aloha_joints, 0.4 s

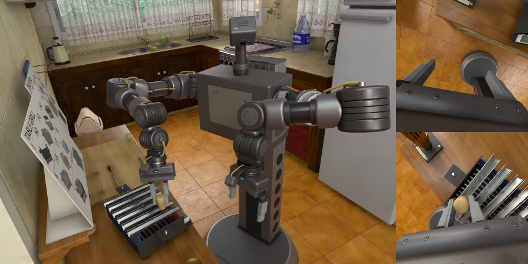R joints 102 6 -96 95 -70 -2 -44, 545 25 172, 22 23 -95, 69 -72 -1, 28. L joints 122 45 -112 132 -73 15 -18, 421 280 204, 5 -4 -100, -23 -97 3, 110. Torso joints 682. Base. Camera 954 646 785, -62 -64 -45, -68 73 -8
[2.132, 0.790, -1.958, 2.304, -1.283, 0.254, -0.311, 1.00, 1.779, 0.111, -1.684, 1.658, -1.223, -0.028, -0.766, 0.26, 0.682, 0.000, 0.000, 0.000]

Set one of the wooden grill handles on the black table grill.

[2.133, 0.788, -1.957, 2.305, -1.282, 0.255, -0.308, 1.00, 1.748, -0.093, -1.738, 1.299, -1.193, 0.002, -0.850, 0.00, 0.682, 0.000, 0.000, 0.000]
